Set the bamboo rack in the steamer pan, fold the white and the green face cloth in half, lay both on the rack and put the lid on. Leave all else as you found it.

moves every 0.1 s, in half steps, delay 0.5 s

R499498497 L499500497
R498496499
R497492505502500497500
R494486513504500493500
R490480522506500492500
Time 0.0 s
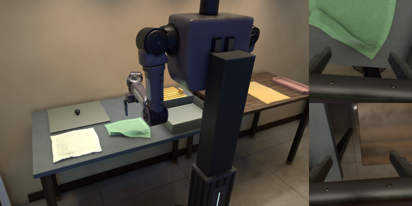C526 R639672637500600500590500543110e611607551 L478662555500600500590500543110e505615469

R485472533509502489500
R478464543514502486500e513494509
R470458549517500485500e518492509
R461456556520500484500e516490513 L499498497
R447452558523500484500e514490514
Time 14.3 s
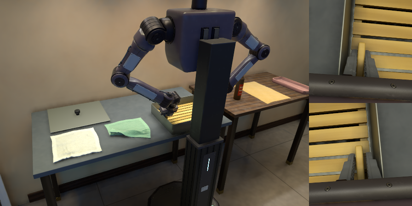C526 R587689623478586545590500543020e660578603 L520689590479587545590500543016e459601542

hold
hold
hold
R499486497 L499488497
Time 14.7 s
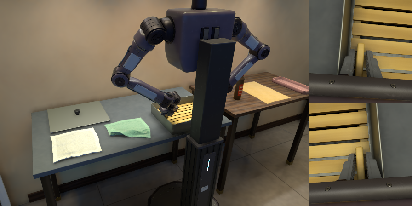C526 R587689623478587545590500543020e660578604 L520689590478586545590500543020e459601542

R499470497 L499472497
R499452497 L498452499
R499436497e515458517 L499436497
R499430497 L499430497
R498432499 L499434497
R498448499 L499448497
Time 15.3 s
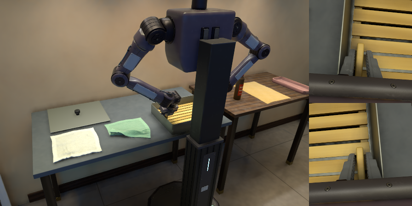C526 R587687623478587545590500543020e660577604 L521687590478586545590500543020e459601543

R499466497 L499466497
R499482497 L499482497
L499494497
hold
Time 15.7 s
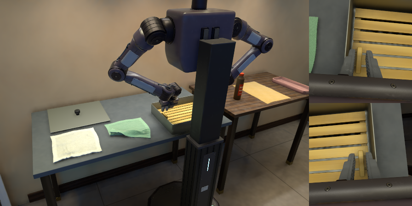C526 R587673623478587545590500543020e663568607 L520673590479587545590500543020e455596549

hold
hold
hold
B499504500
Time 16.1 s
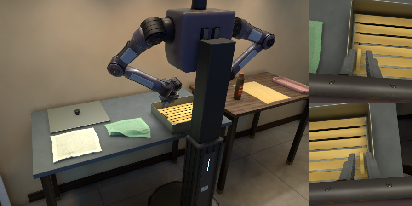C526 R587667623478587545590500543020e665563608 L520667590478587545590500543020e453591555

B498512500
B496521500
B494529500
B492536500
B491543501
B490549501
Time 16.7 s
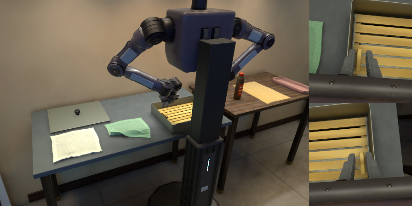C526 R586667622478587545590500543020e663563606 L519667590478587545590500543020e452591554

B488554500
B487558500
B487562500
B487564500
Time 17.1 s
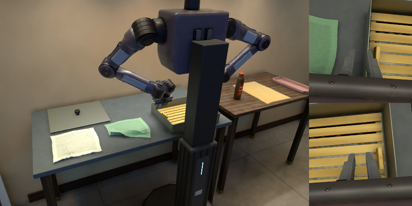C526 R575667614478587545590500544020e655563600 L508667581478586545590500543020e443591548

B486566500
B486566501
B486565501
B487564501
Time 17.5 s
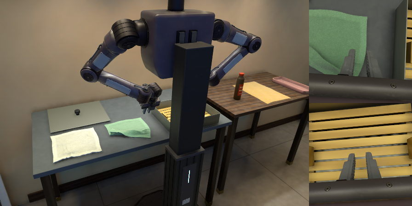C526 R552667596478587545590500544020e630563580 L486667563478586545590500543020e418591528

B487561500
B488556500
B489552500
B491547500
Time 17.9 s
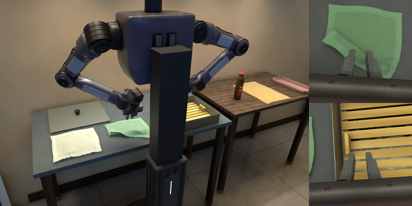C526 R531667580478587545590500544020e613563567 L465667547478586545590500544020e401591514

R503500499 B492540500
B493533500
B494525500
B496517500
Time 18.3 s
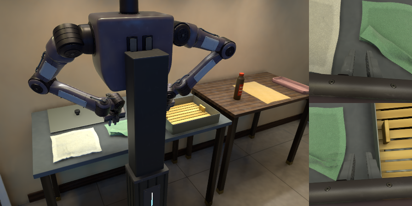C526 R507667561478587545590500544020e586563546 L441667528478586545590500544020e374591493

B498509501
hold
hold
hold
